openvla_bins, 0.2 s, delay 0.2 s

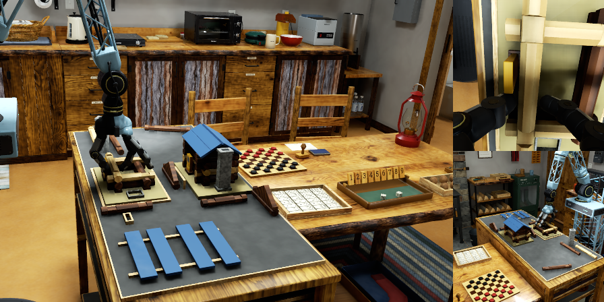R -362 47 1544, -7 93 36, 92 -8 37, 29, tips 0 -28 175, 30 114 166, 0 25 178, -30 110 168. Camera 1564, 7 -93 -36

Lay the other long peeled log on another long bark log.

128 124 127 128 128 128 52 128 128 128 128 129 127 128 128 128 128 129 127
